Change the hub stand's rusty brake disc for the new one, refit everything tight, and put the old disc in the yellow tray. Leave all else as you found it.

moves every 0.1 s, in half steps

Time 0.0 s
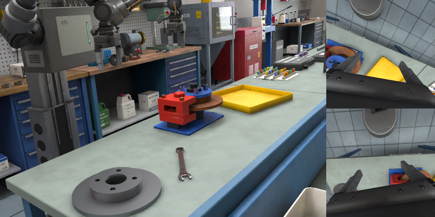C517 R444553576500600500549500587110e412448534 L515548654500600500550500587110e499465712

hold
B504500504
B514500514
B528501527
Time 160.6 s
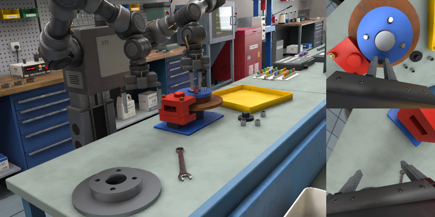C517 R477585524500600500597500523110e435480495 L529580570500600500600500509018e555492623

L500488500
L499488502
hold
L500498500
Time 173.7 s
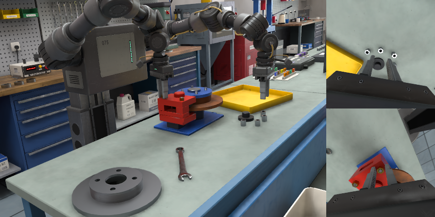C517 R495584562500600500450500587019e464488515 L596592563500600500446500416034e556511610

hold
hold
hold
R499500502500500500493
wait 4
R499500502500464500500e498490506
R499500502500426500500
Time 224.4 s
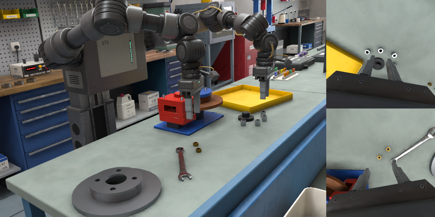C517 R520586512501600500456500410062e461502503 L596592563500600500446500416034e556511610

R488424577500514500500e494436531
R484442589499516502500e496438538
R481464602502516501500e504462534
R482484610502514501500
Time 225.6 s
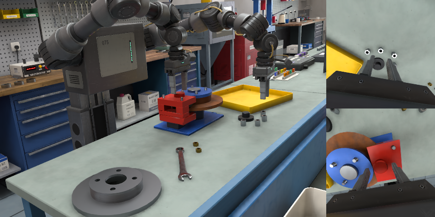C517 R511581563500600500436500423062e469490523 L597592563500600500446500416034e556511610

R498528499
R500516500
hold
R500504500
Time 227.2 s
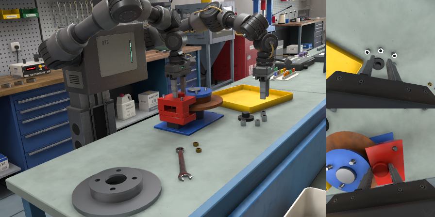C517 R511584563500600500436500423043e470493522 L596592563500600500446500416034e556511610

R500484500
R500474500
R497464500
R497456500499500502500
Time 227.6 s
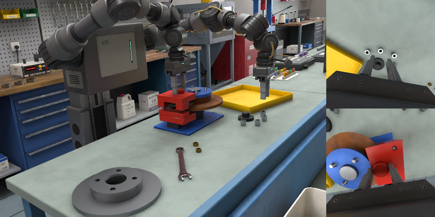C517 R511579563501600501436501423043e469491522 L597592563500600500446500416034e556511610

R499450502
R500444500
R500446500
R499456502
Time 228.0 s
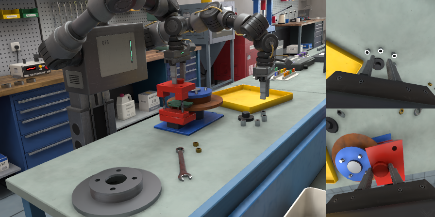C517 R512569563500600501436501423043e466484523 L597592563500600500446500416034e556511610

R497466500
R497478500
hold
hold
hold
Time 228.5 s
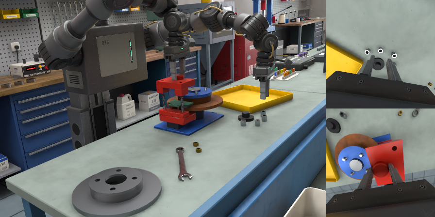C517 R512566563500600501436501423043e465482524 L597592563500600500446500416034e556511610

R498480499499502502500
R494468495499504502500e487476507
R486466482499508504500e478468503
R477474467499516507500e471470495
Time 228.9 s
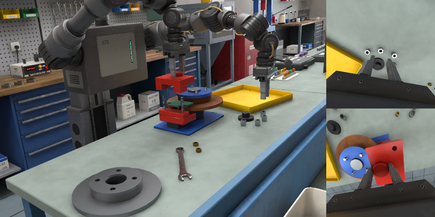C517 R510562561499600501434500425043e462479524 L597592563500600500446500416034e556511610

R468482447499524512500e470482479
R461490434499528514500e470494467
R457494428500532516500e470494464
R457496431498532516500e467484474
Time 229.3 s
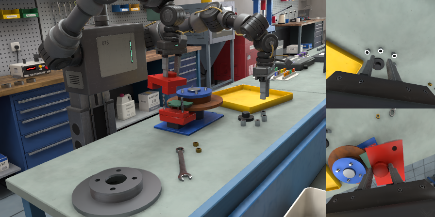C517 R503561548490599503420493440043e456477517 L597592563500600500446500416034e556511610

R457494431495532516500e470484479
R458496434495532516500e473492479
R459504435496532518500e478492486
R461516436496532518500e484498488
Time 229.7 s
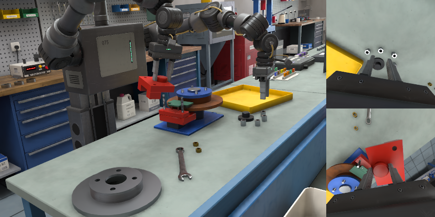C517 R494562533479598504409482462043e450475511 L596592563500600500446500416034e556511610

R464528442494530518500e495512483
R468540450492530517500e508526481
R474550459491532518500e518538481
R476558469492530519500e525546484
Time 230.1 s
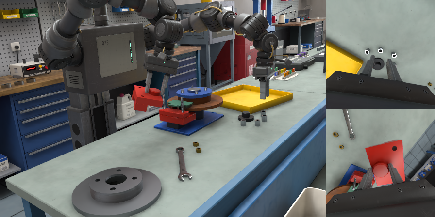C517 R487571521469595506406470485043e450481506 L596592563500600500446500416034e556511610

R482566478492530519500e533552487
R485572486491530518500e537558491
R486580489489526517500e537564491
R485582493490520515500e533566493
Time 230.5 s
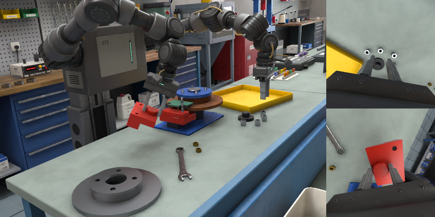C517 R484588517460591508409459508043e457494503 L597592563500600500446500416034e556511610

R482582496494514511500e526564490
R486574499497508508500e519558489
R487554500499504504500e512544491
R490534503e510526500
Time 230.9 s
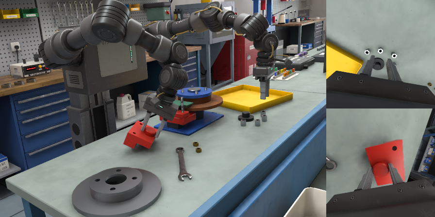C517 R481605516456590508412456516043e461507500 L597592562500600500446500416034e556511610

R495514503e506512502
R496504505e503508500
R495500503e505502504
R496502502502500504518e503502502
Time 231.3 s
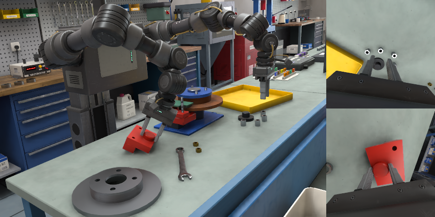C517 R480608517456589508412455516043e461509499 L597592563500600500446500416034e556511610

R497502500e503502502
hold
R499500502500500500500
hold
